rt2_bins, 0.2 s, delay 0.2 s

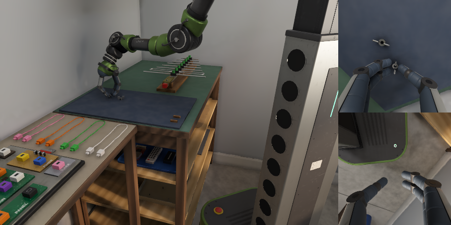R 103 -221 554, 12 0 -99, 99 0 12, 30, tips 0 -24 146, 12 23 147, -12 23 147. L 492 566 833, 0 0 -100, -26 97 0, 13, tips 0 16 146, 12 -15 147, -12 -15 147. Base. Camera -659 724 1260, 84 -33 -42, -37 -93 0

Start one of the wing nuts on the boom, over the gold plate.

0 128 128 128 128 128 128 194 128 128 128 128 128 128 128 128 128 128 128 128 128 128 128 249 128 126 128 128 130 128 128 131 128 128 128 128
